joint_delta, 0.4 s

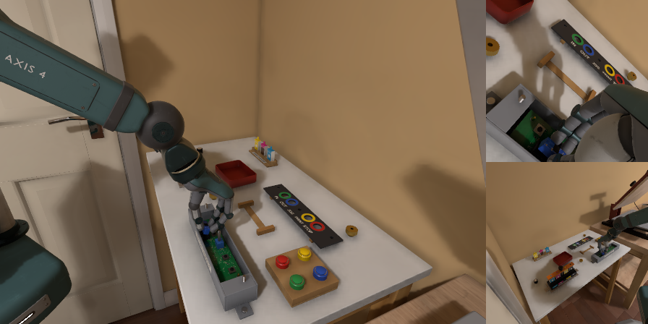R joints -54 9 115 30 1, 326 392 906, -13 -16 -98, 59 78 -21, 10, tips 15 34 124, 24 59 126, 7 59 126. Torso joints 492. Base. Camera 619 44 1263, -46 78 -43, 86 51 0

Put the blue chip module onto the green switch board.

R500484481535500505t500498501i500502500m500503500 B500500500
